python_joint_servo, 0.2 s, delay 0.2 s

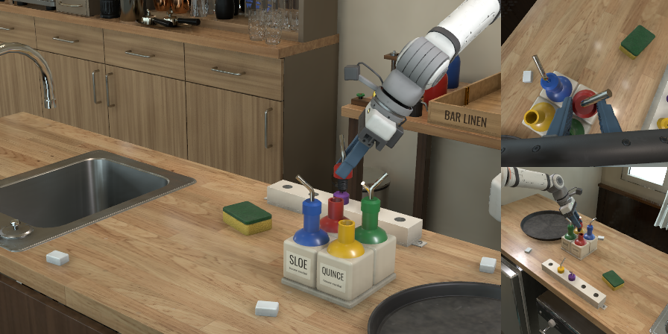R joints 9 34 76 146 -55 71, 722 -203 199, 24 -50 -84, -89 -45 1, 31. Torso joints 506. Base. Camera 1950 439 693, -78 -53 -34, -56 83 -1
arm.servo_j([0.151, 0.593, 1.326, 2.552, -0.955, 1.236])
arm.gripper.move(0.031)
torso.move(0.506)
base.move(0.000, 0.000, 0.000)

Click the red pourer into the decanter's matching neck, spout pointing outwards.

arm.servo_j([0.165, 0.623, 1.327, 2.541, -0.921, 1.244])
arm.gripper.move(0.000)
